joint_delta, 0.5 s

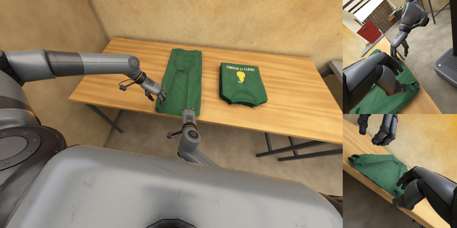R joints -8 25 -59 112 -52 -59 76, 423 -20 43, 41 3 -91, 91 4 41, 35, tips 16 21 123, 26 72 125, 6 73 125, -15 73 121. L joints 65 75 -82 112 126 -46 -70, 465 149 112, -1 -8 -100, 14 99 -9, 35, tips 16 -21 123, 26 -73 125, 6 -73 124, -15 -73 121. Torso joints 706. Base. Head 9 62. Camera 114 10 641, 46 7 -88, 16 -99 0

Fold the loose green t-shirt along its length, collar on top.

R486569514602600509410499t500500500i500500500m500500500r500500500 L500500500500499500501499t500500500i500499500m500499500r500500500
